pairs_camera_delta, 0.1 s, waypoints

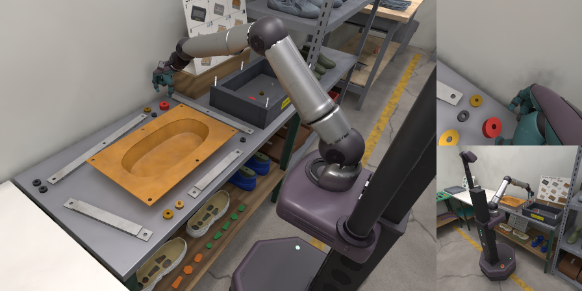R -219 -214 1189, -6 76 64, -81 -42 42, 32, tips 15 14 124, 15 79 125, 6 44 74, -10 40 66, -22 39 59. Base. Camera 1509, 7 -77 -64

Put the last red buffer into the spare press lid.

position x=-2 y=+23 z=+19 rotation rx=+0.0 ry=+0.0 rz=+0.0 grip=-1 thumb thumb_x=+0 thumb_y=+1 thumb_z=+0 index index_x=+0 index_y=+0 index_z=+0 middle middle_x=+0 middle_y=+0 middle_z=+0 ring ring_x=+0 ring_y=+0 ring_z=+0 little little_x=+0 little_y=+0 little_z=+0 | base forward=+0 left=+0 turn_left=+0.0
